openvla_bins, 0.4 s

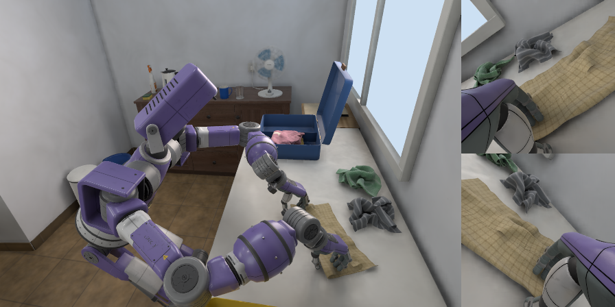R 276 317 770, 5 87 49, 96 -17 21, 36, tips 15 21 124, 21 73 126, 4 72 125, -12 73 122. L 232 207 970, 6 87 49, -99 11 -8, 36, tips 15 -21 124, 21 -72 126, 4 -73 125, -13 -73 122. Base. Camera 690, -7 -87 -49

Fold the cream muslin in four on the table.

129 132 129 128 128 128 96 128 128 128 128 128 128 128 128 128 128 128 128 128 132 131 128 128 128 95 128 128 128 128 128 128 128 128 128 128 128 128 128 128 128
